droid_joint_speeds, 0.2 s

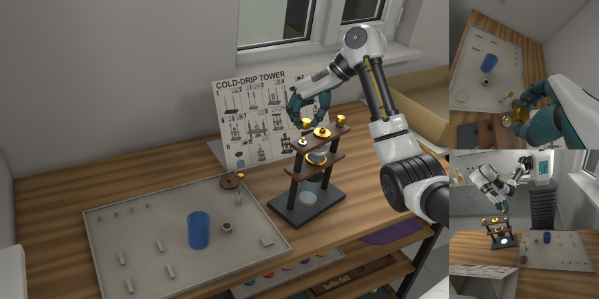R joints 57 29 78 58 -113 -45, 568 -348 317, 0 0 -100, 55 84 0, 21, tips 14 29 124, 23 65 126, 6 65 125, -10 43 56, -22 42 51. Torso joints 372. Base. Camera 11 274 825, 66 -45 -60, -54 -84 4

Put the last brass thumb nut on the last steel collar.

[-0.15, 0.02, -0.01, 0.03, 0.13, -0.02, 0.94, 0.000, 0.000, 0.000, 0.000, 0.000, 0.000, 0.000, 0.000, 0.000, 0.000, 0.000, 0.000, 0.000, 0.000, 0.000, 0.000, 0.000, 0.000, 0.00]
